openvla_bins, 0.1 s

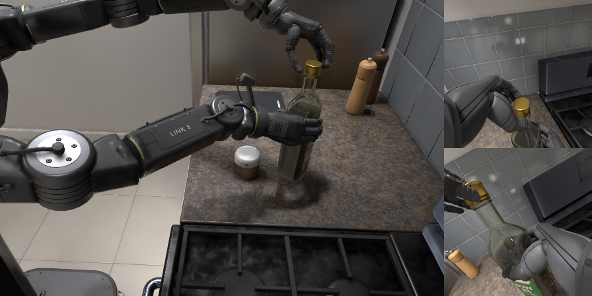R 178 -65 745, 55 -19 81, 80 38 -46, 55, tips 14 6 105, 19 74 105, 5 74 105, -9 74 102, -22 74 92. L 178 -162 668, 22 97 7, -98 22 0, 42, tips 12 -11 104, 17 -66 105, 3 -66 105, -10 -66 102, -23 -68 92. Camera 570, 2 -78 -62

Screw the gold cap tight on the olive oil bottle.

128 128 128 128 128 128 126 128 128 128 128 128 128 128 128 128 128 128 128 128 128 128 128 129 128 129 98 104 128 128 128 128 128 128 128 128 128 128 128 128 128 128 128 128
